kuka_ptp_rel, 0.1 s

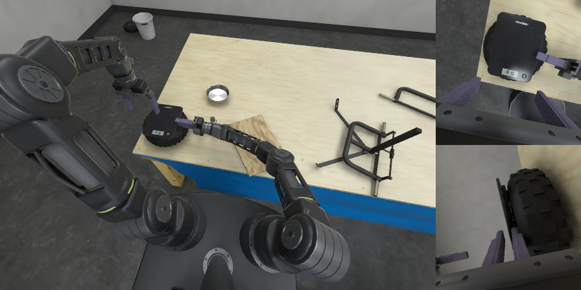R joints 14 117 61 53 12 34 -39, 549 320 100, 9 100 -3, 0 -3 -100, 16. L joints 16 14 -5 97 -20 63 -13, 468 413 280, 0 0 -100, 0 -100 0, 110. Torso joints 517. Camera 37 12 847, 48 8 -87, 17 -98 0

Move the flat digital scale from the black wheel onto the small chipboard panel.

R: GRIP(0.2)
